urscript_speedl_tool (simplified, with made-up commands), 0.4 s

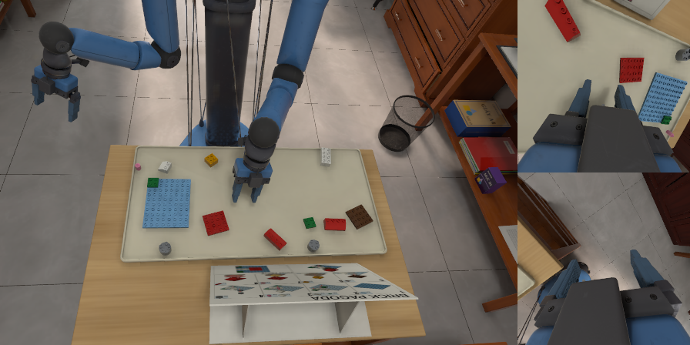R -492 812 682, -28 94 -22, -92 -19 35, 94. L 64 868 458, -13 94 -31, -97 -18 -14, 46. Base. Camera 949, 10 84 53, 99 -12 0

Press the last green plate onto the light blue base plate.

right: speedl(in_tool([0.000, 0.000, 0.000, 0.00, 0.00, 0.00]), a=5)
right: rq_move(0)
left: speedl(in_tool([0.085, -0.219, -0.015, 0.16, -0.24, -0.11]), a=5)
left: rq_move(131)
set_base([0.000, 0.000, 0.000])
